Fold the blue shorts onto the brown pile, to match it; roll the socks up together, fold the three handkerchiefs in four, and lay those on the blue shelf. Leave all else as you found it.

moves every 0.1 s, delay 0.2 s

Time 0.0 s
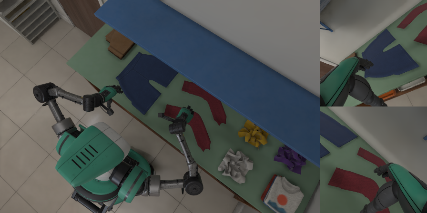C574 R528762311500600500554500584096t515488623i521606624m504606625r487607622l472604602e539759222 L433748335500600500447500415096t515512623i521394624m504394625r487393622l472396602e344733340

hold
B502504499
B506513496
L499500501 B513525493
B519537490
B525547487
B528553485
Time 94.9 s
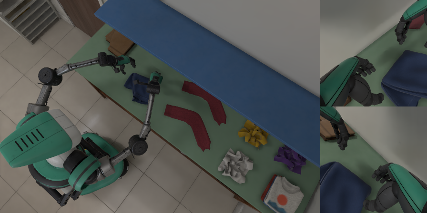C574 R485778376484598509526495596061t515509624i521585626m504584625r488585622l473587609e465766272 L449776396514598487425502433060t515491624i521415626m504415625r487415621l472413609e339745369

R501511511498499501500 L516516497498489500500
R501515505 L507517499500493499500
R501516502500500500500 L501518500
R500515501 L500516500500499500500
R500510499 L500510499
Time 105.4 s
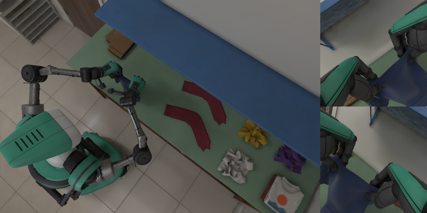C574 R461749360497595531537472589003t516529623i521547625m504547625r487548622l473549610e472766260 L438749375530595508430528435003t517470623i521452625m504452626r487452622l472451609e325731368

R486497502501503499500 L487497506
R493498501 L493499503500502500500
R497499500
hold
hold
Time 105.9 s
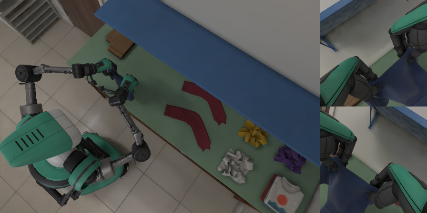C574 R453748361500594533541470586003t515529623i521547625m504547625r487548622l473549610e470764264 L431748378532594508426530440003t517470623i521452625m504452626r487452622l472451609e315733369

hold
hold
hold
hold
hold
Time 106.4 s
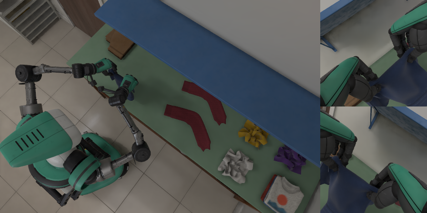C574 R453748361500594533541470586003t515529623i521547625m504547625r487548622l473549610e470764264 L431748378532595508426530440003t517470623i521452625m504452626r487452622l472451609e315733369

hold
hold
hold
hold
hold
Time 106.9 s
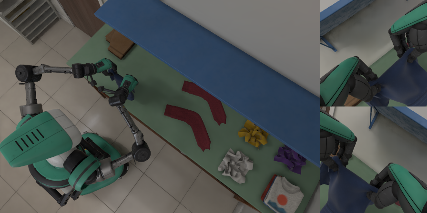C574 R453748361500594533541470586003t515529623i521547625m504547625r487548622l473549610e470764264 L431748378532595508426530439003t517470623i521452625m504452626r487452622l472451609e315733369

hold
hold
hold
hold
B500502500
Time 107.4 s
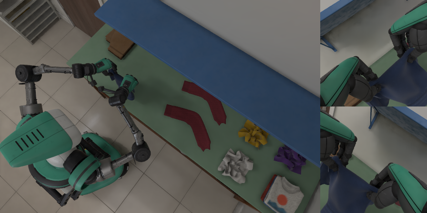C574 R453748361500594533541470586003t516529623i521547625m504547625r487548622l473549610e470764264 L431748378532595508426530440003t517470623i521452625m504452626r487452622l472451609e315733369

B503509500
B508519500
B513530500
B516540501
B520549501
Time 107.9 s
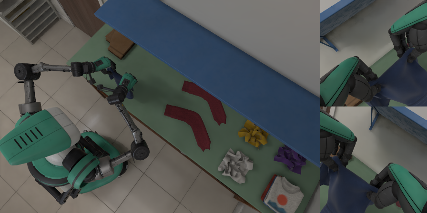C574 R451747365500594533541470586003t515529623i521547625m504547625r487548622l473549610e468764267 L429747382532595508426530440003t517470623i521452625m504452626r487452622l472451609e313733372

R498499500500500500500 B523555501
R499499500 B525560500
B525564500
B526565501
B526563501
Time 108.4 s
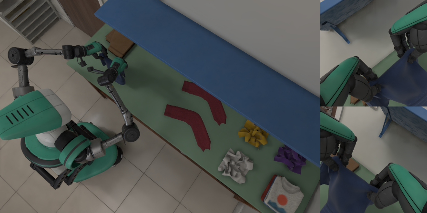C574 R436748391500594533541470586003t516529623i521547625m504547625r487548622l473549610e455765291 L414748408532595508426530439003t517470623i521452625m504452626r487452622l472451609e300733396

B525560501
B522555500
B519547501
B516538501
L501498498501500500500 B512528501
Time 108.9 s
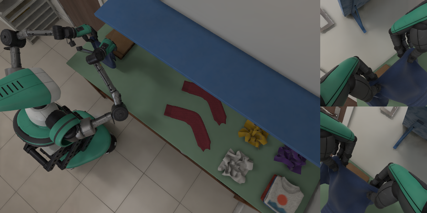C574 R419748420500594533541470586003t516529623i521547625m504547625r487548622l473549610e437765321 L396748438532595508426530439003t517470623i521452625m504452626r487452622l472451609e282733425

L501499498 B507518500
hold
hold
hold
hold
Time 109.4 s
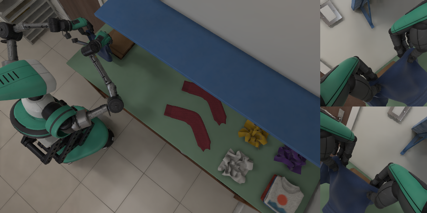C574 R413748430500594533541470586003t516529623i521547625m504547625r487548622l473549610e430765333 L390748447532594508427530439003t517470623i521452625m504452626r487452622l472451609e275733438

hold
hold
hold
R500499499 L500499499
hold
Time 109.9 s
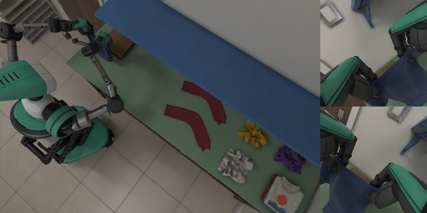C574 R413748430500594533541470586003t516529623i521547625m504547625r487548622l473549610e430765333 L391748447532594508427530439003t517470623i521452625m504452626r487452622l472451609e275733437

R502502501 L502502502
R504505503501500499500 L504506504501500499500
R508510506 L508510506
R509513509502500499500 L510513509502501498500
R511515511502500499500 L512515512
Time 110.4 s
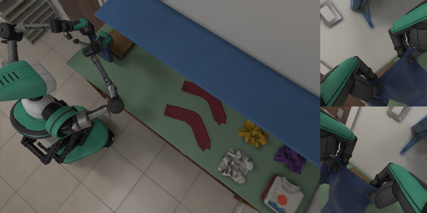C574 R414749431501594534541469586003t516529623i521547625m504547625r487548622l473549610e431765333 L392749448532594509427531439003t517470623i521452625m504452626r487452622l472451609e276734438

R510516512 L511516513
R510515513501500499500 L510516513
R510515513 L510515513
R510515513 L510515513
R510514514 L510514513e508504501
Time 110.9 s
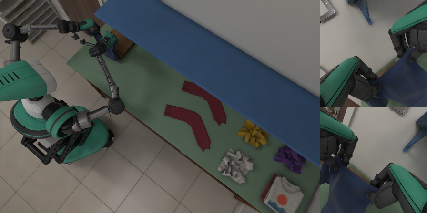C574 R420758437502593535540467585003t516529623i521547625m504547625r487548622l473549610e430770332 L398757454534594510427533440003t517470623i521452625m504452626r487452622l472451609e279738439

R511515514 L510515514e510505501
R510515513 L510514514e510506501
R510515513499500501500 L511515514500500500500e511507501
R510513514 L511513513500500500500e511505500
R511516514 L510516514499500501500
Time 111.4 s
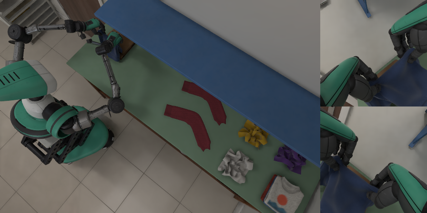C574 R426766444502594535540467585003t516529623i521547625m504547625r487548622l473549610e429773334 L404765462534594510427533440003t517470623i521452625m504452626r487452622l472451609e284741440

R511515514500500500500 L510515514
R510514513499500501500 L509514513499500500500
R509511511 L509512511
R506508509 L507508509
R505506506 L505506506500500500500
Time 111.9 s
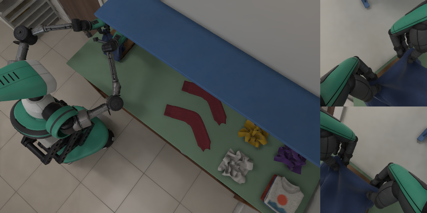C574 R432774452500594533541470586003t516529623i521547625m504547625r487548622l473549610e426774339 L410774469533594508426531440003t517470623i521452625m504452626r487452622l472451609e291746440

R503503503 L502503503
hold
hold
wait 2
L499499500
R499499500
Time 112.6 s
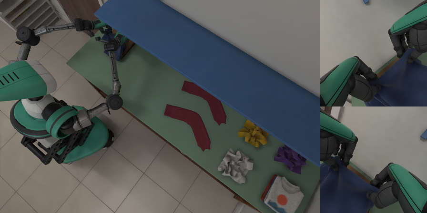C574 R433776454500594534541469586003t516529623i521547625m504547625r487548622l473549610e426775340 L411776471533594508426531440003t517470623i521452625m504452626r487452622l472451609e293747440

L499498500
R499499500
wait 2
R501502502499500501500 L501502502499500501500
R503505505 L503505505
R505508508498500501500 L506508508498500502500
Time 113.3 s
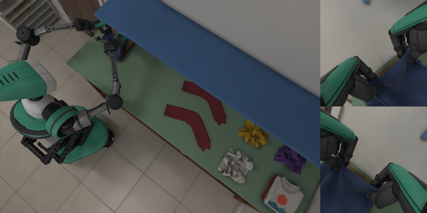C574 R433776454500594534541469586003t516529623i521547625m504547625r487548622l473549610e426775340 L411775471533594508426531440003t517470623i521452625m504452626r487452622l472451609e293747440

R507510510498501501500 L507510510498499502500
R508510511498501502500 L507511512498499502500
R509511511498500502500 L508511512498500501500
R509510511498500501500 L508511512498500501500
R509510511497500501500 L508512512498500502500
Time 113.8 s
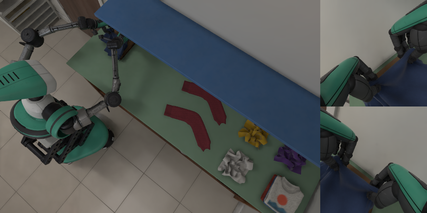C574 R436781458497595530542474587003t516529623i521547625m504547625r487548622l473549610e423774344 L414780476529595505426526438003t517470623i521452625m504452626r487452622l472451609e298749439

R508510511497500502500 L508511511497500502500
R508511511497500502500 L508510512497500502500
R508510510497501502500 L508509511498499502500
R508508509498501502500 L507509510498499503500
R506506506498500502500 L505506507498500502500
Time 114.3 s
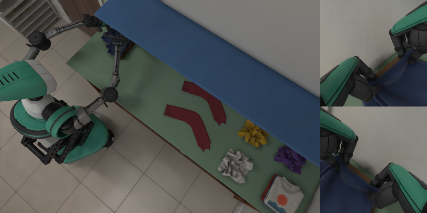C574 R441787465493597524543481588003t516529623i521547625m504547625r487548622l473549610e417770352 L419787482525597499425519437003t517470623i521452625m504452626r487452622l472451609e310754434

R504504504 L503505505
R502503502
L501503502
R501502501
hold
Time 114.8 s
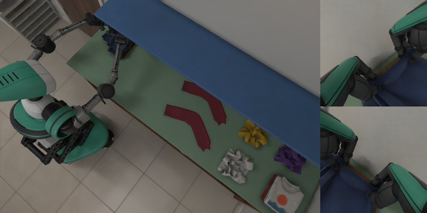C574 R442788466491597522543483589003t516529623i521547625m504547625r487548622l473549610e414768355 L420788484524597497424517437003t517470623i521451625m504452626r487452622l472451609e315755432

hold
R503501500 L501502501
R504499500 L503501501
R505499500 L504500500t503462482
R505498500 L504499500
R504497499500501500500 L503499500
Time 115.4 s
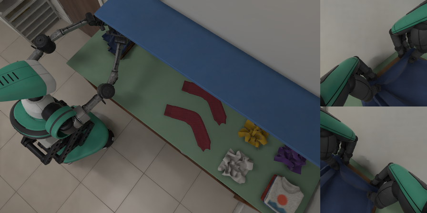C574 R443788466491597522543483589003t516529623i521547625m504547625r487548622l473549610e414768356 L421788484524597497424517437003t517470623i521451625m504452626r487452622l472451609e316755431

R504497499 L503498500
R503498499
hold
R501499499 L500500500
hold
